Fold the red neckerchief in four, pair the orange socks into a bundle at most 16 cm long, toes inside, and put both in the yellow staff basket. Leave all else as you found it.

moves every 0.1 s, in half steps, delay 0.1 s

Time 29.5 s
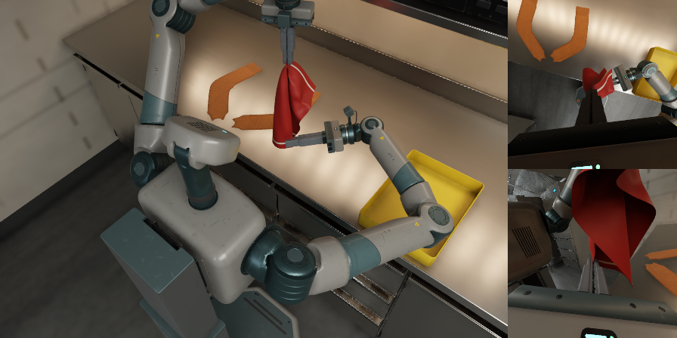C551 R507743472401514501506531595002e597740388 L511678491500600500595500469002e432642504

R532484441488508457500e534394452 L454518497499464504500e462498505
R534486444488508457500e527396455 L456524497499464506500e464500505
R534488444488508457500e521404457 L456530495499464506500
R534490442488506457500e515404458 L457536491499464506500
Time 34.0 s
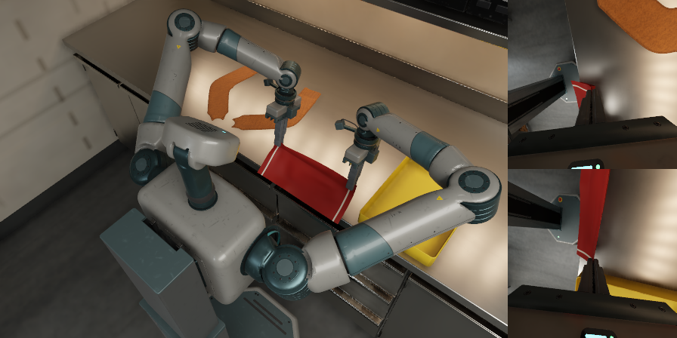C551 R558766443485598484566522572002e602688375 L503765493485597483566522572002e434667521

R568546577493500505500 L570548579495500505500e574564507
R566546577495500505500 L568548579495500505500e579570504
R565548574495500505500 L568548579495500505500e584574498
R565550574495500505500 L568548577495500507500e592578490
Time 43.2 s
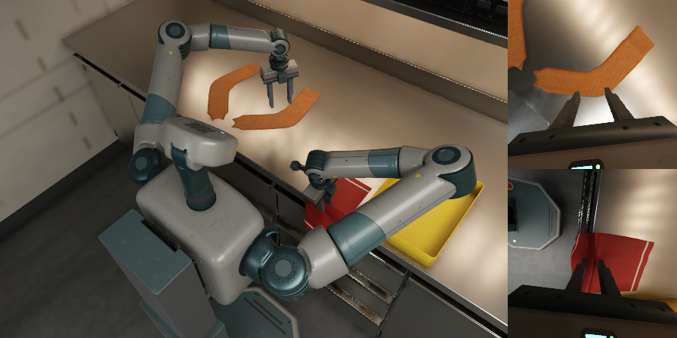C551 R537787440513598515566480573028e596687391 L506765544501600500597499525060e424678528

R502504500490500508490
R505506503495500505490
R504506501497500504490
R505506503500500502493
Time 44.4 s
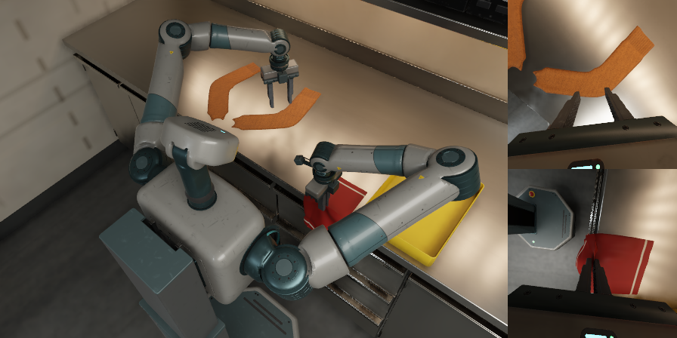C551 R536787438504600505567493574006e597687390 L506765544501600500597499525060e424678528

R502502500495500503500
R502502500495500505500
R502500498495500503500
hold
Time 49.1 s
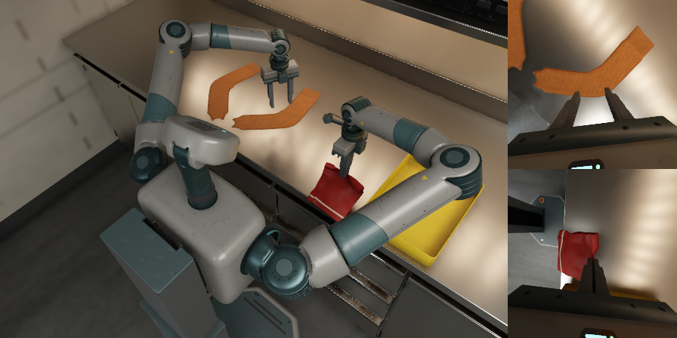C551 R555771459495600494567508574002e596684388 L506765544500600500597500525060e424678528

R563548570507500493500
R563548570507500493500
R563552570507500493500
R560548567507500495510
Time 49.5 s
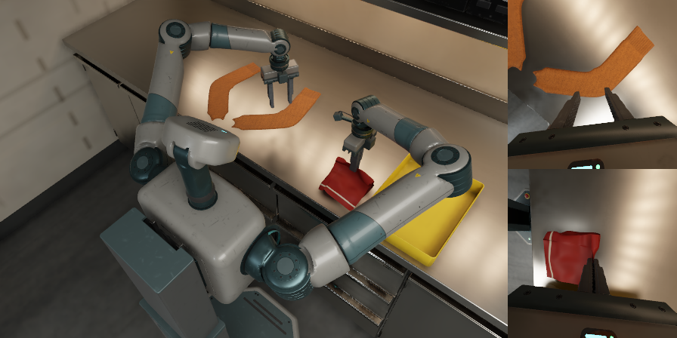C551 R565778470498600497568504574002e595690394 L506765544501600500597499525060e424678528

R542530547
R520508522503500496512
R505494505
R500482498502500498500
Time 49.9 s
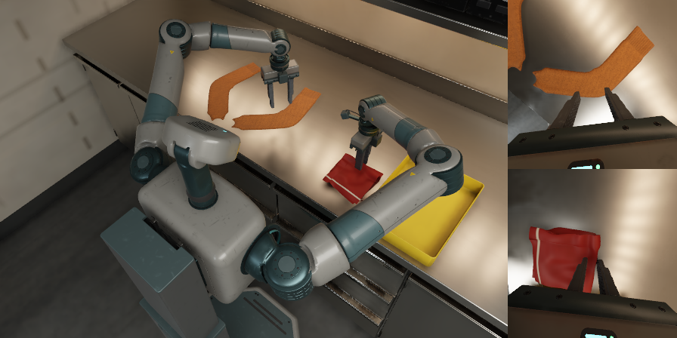C551 R574785479500600499568501574025e594696399 L506765544500600500597500525060e424678528

R501446494
R505410485502500500513
R517398455e511442453
R530412420500500500513
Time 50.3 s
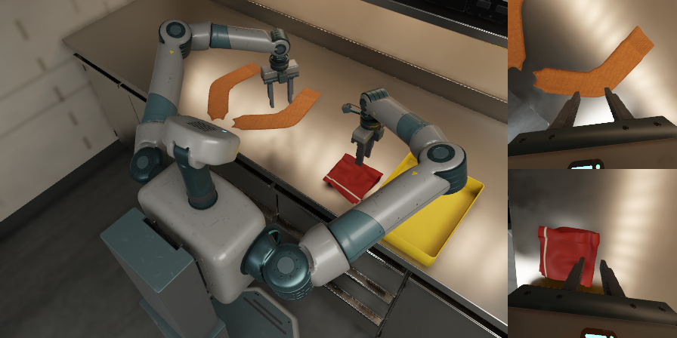C551 R574777479500600500568500574038e594692397 L506765544500600500597500525060e424678528

R539430396
R542446390
R530466420
hold
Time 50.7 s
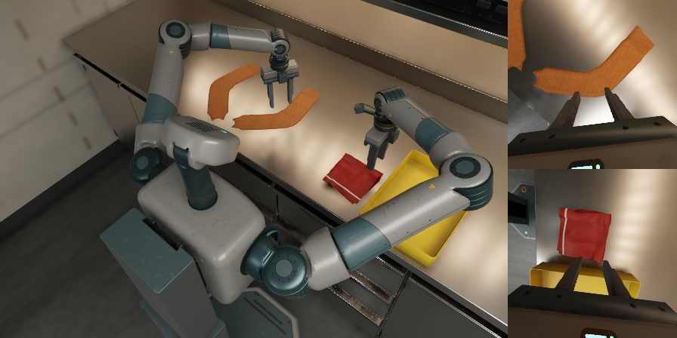C551 R581763461500600501568499574051e599683381 L506765544501600500597499525060e424678528

R502494488
hold
hold
hold
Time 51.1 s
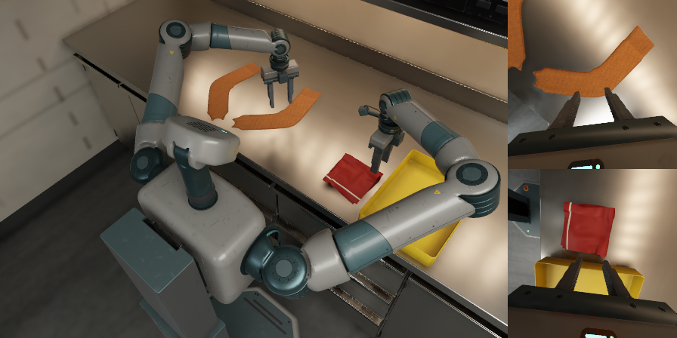C551 R582762459500600500568500574051e601683376 L506765544500600500597500525060e424678528

hold
hold
R498498498
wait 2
L496542497
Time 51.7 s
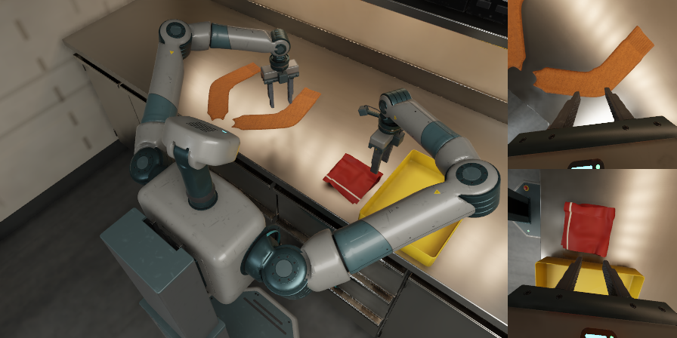C551 R582762458500600500568500574051e600683376 L506765544500600500597500525060e424678528

L494584499
L494604499e520550514
L496592499e520546512
L498570498e514546511
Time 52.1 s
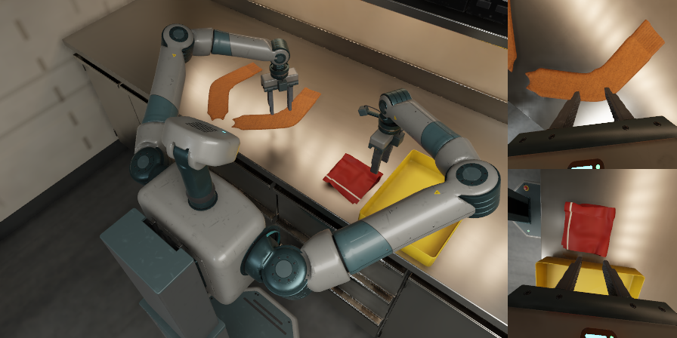C551 R582761458500600500568500574051e600683376 L506776544500600500597500525060e425684529

R499498496 L497554495e505556513
L498530498
hold
hold
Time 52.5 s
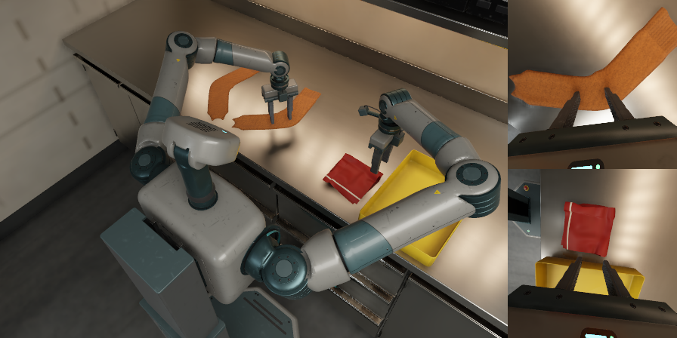C551 R582761458500600500568500574051e600683376 L506786544500600500597500525060e425691531

hold
hold
L496508497500500500490
L495508497500500500490
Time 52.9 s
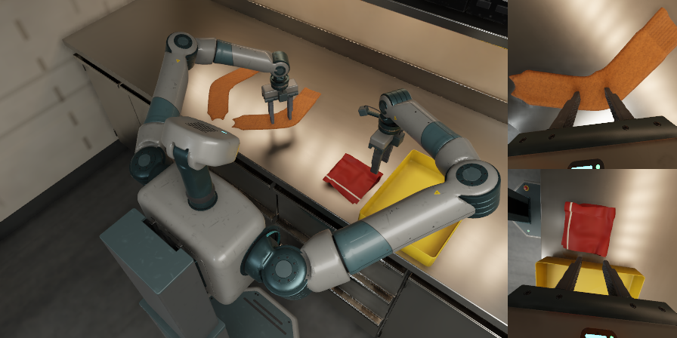C551 R582762458500600500568500574051e600683376 L506786544500600500597500525060e426691531

L495508495500500500490
L493510495500500500490
L493510495500500500490
L493510495500500500490
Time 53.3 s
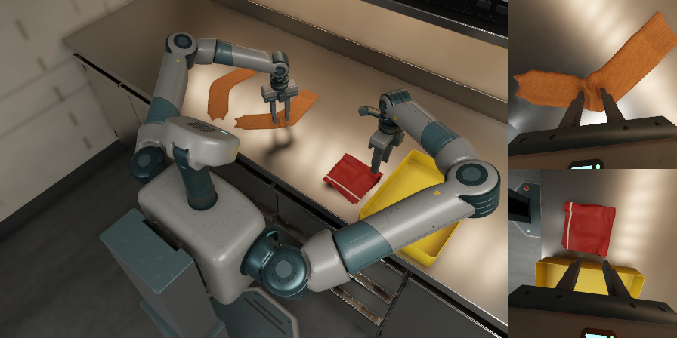C551 R582762458500600500568500574051e600683376 L505786544500600501597500525040e425691531

L493510495500500500490
L493510493498500502490
L493510495498500502490
L493510495500500500490
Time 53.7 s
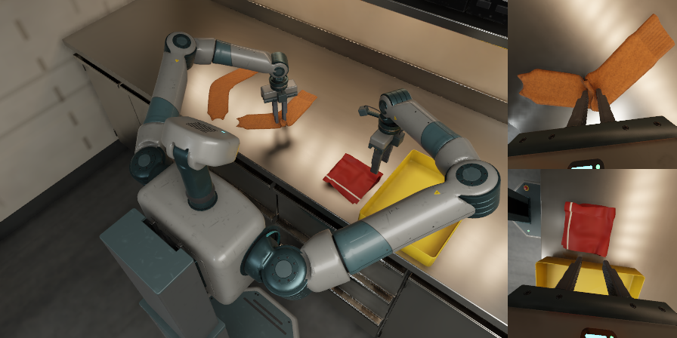C551 R582762458500600500568500574051e600683376 L505786543500600501597499525020e425691531

L493510495500500500494
L491510494500500500495
L493510495
hold
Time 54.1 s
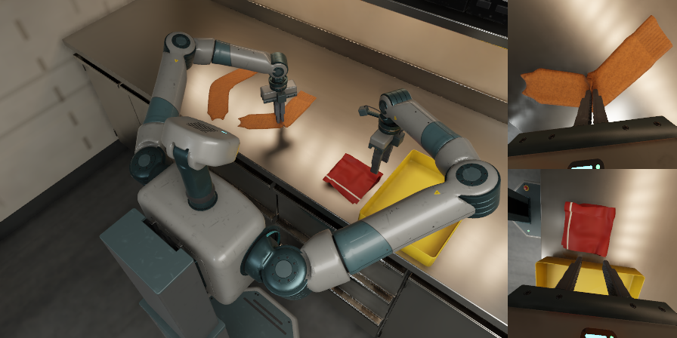C551 R582762458500600500568500574051e600683376 L505786543501600501597499525005e424691531

hold
L495510497500500502490
hold
hold
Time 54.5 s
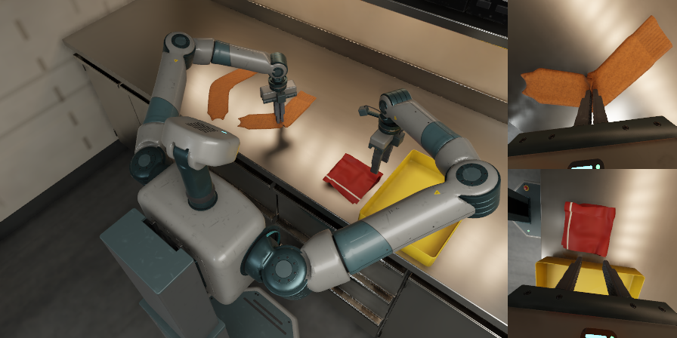C551 R582761458500600500568500574051e600683376 L504786543501600501597499525004e424691531

L485474485495488497500
L473438472489474492500
L472404468486464487500e434462493
L478392469485462485500
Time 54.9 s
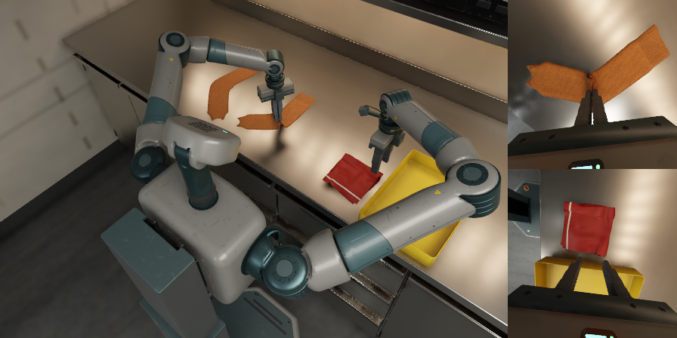C551 R582762458500600500568500574051e600683376 L503783541502600498595498531004e420690531

L492398478485460485500
L508410489485458485500
L524422501485458485500
L535432511485458485500e495486495
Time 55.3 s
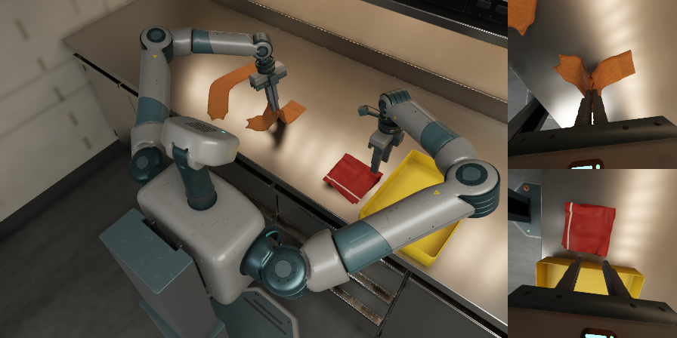C551 R581761458500600500568500574051e600683376 L500765537513599491584493554004e408684530

L542436517485458485500e505488497
L545438517485458483500e509488498
L549440520485458483500e511490498
L549442520485458483500
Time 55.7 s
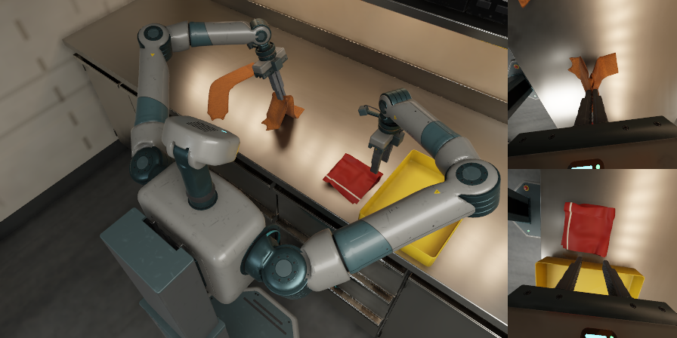C551 R582761458500600500568500574051e600683376 L508752540527595486565493576004e407681529

L549442520485460483500
L549442520487460483500
L549442520487458483500
L546448513487460485500
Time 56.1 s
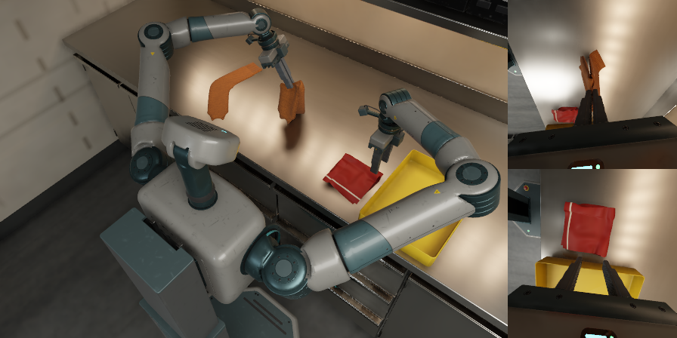C551 R582762458500600500568500574051e600683376 L517743544539591486543495590004e408679529

L536476485494468489500e503484495
L520512451504480493500e491482492
L502542417516494499500e488476489
L486554399525508505500e495470487
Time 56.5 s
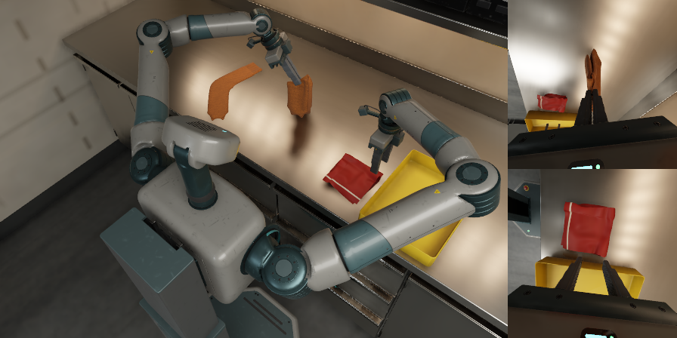C551 R582762458500600500568500574051e600683376 L523739542547588491527496596004e408677528

L479558390533516511500
L476556385536520513500
L476558385538520514500e536476493
L478558387536520513500e552484496
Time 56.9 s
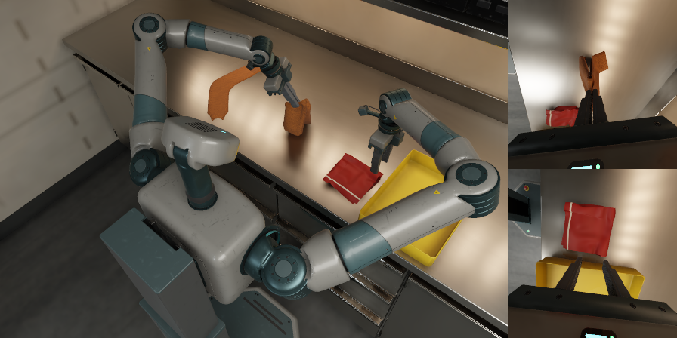C551 R582761458500600500568500574051e600683376 L519750522542590506535477591004e408670525

L479562400532518513500
L483566413531518510500
L484570425527516509500
L485572432525514509500
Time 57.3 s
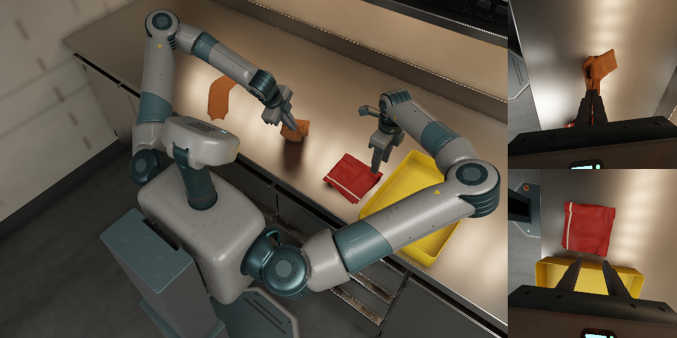C551 R582762458500600500568500574051e600683376 L516762505537590520547463580004e418667524

L486574436523512509500
L486574436523512507500
L486574436523512507500
L486570438521512506510e620542483
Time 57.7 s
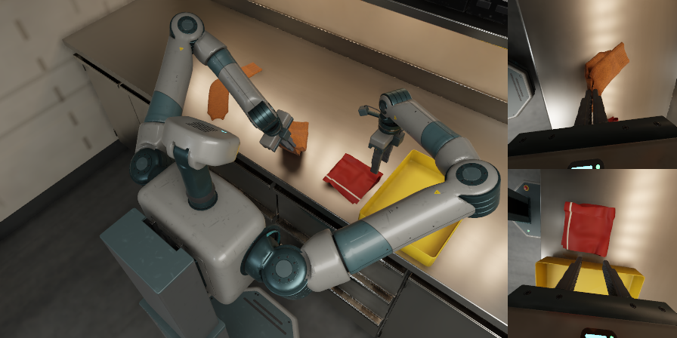C551 R582762458500600500568500574051e600683376 L513775494535588531555454570004e435670523

L489546455513510507506e585528482
L489520471505506505506
L491502486499502504500
L486492489495500505500
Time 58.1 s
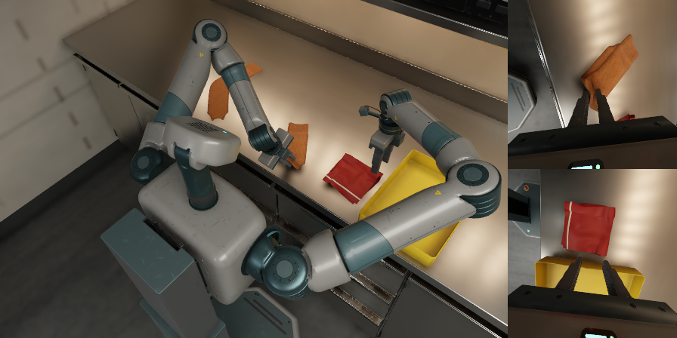C551 R582762458500600500568500574051e600683376 L512783487534587536559451563018e451675520

L476474479490500510500
L464456476485498513503
L449454508483494515500
L436462553484490511504e371482525
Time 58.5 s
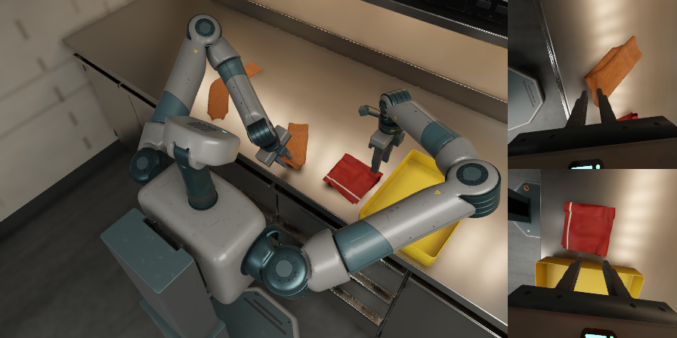C551 R582762458500600500568500574051e600683376 L507778484528591531562459567023e448671519

L431476592486488509500e338526545
L427484612487486505504e330552543
L429488620489484506500e338566535
L431488619491484506503e351564523
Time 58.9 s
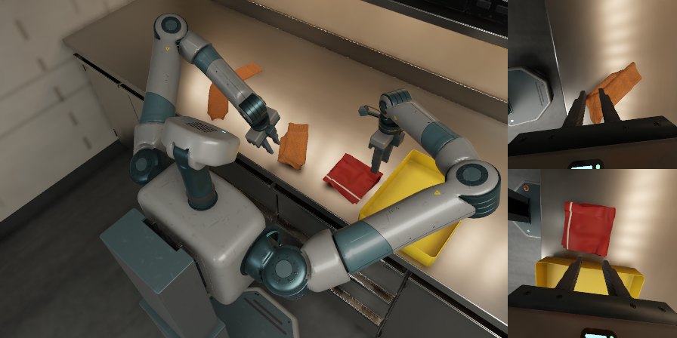C551 R582762458500600500568500574051e601683376 L497774497522595525560467573031e422671525

L432488617491486506500
L430486616491486506504
L432486617491484504500e399544494
L432486617493484507504e415548495
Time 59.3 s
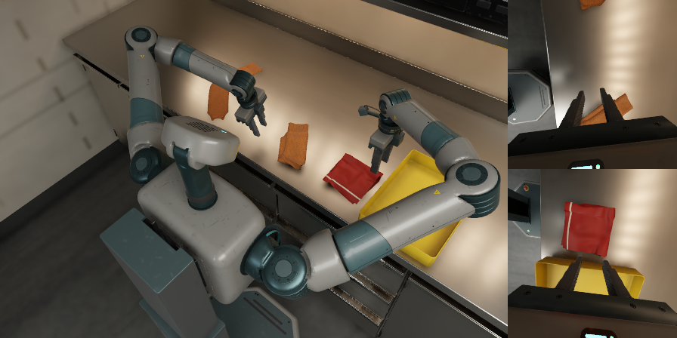C551 R582762458500600500568500574051e600683376 L484772521516597519553476581038e397681528

L432488617493484507500e436540493
L432488617493486507503e449528492
L432486617491486504500e461522492
L432486615491484504504e475516495
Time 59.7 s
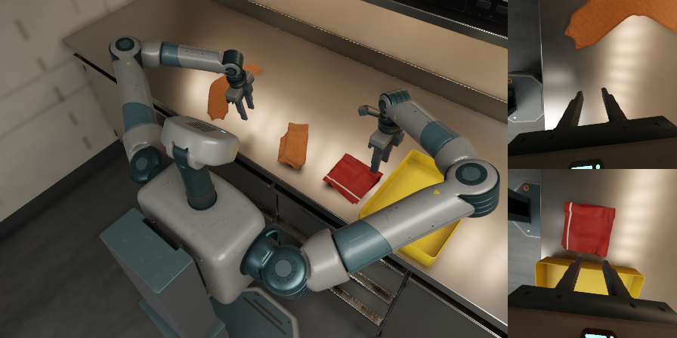C551 R582762458500600500568500574051e600683376 L473770542511598514546483587045e383689527

L434486615493484507500e486510497
L434486615493484507504e502508502
L434486617493486507500e509504504
L434486617493486507503e521502508
